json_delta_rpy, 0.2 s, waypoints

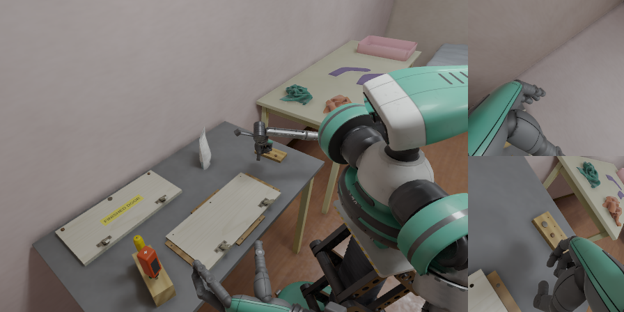R 199 -576 107, 2 12 -99, -46 -88 -12, 13, tips 17 27 107, 17 67 108, 6 43 74, -10 40 66, -22 39 59. L 488 173 508, 14 -99 8, -99 -14 1, 96, tips 15 12 123, 21 -106 124, 4 -106 125, -13 -107 122, -28 -104 102. Base. Camera 530 468 970, -15 -77 -61, -98 21 -3

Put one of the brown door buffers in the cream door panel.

{"right": {"position": {"x": -45.3, "y": -35.1, "z": -15.3}, "rotation": {"roll": -0.6, "pitch": 5.8, "yaw": -5.0}, "thumb": {"thumb_x": -0.2, "thumb_y": 0.0, "thumb_z": -0.2}, "index": {"index_x": -0.5, "index_y": 0.0, "index_z": 0.0}, "middle": {"middle_x": -0.1, "middle_y": 0.1, "middle_z": -0.5}, "ring": {"ring_x": 0.0, "ring_y": 0.1, "ring_z": 0.0}, "little": {"little_x": 0.2, "little_y": 0.0, "little_z": 0.1}}, "left": {"position": {"x": 0.0, "y": 0.1, "z": -0.1}}, "base": {"forward": 0.2, "left": 0.0, "turn_left": 0.0}}
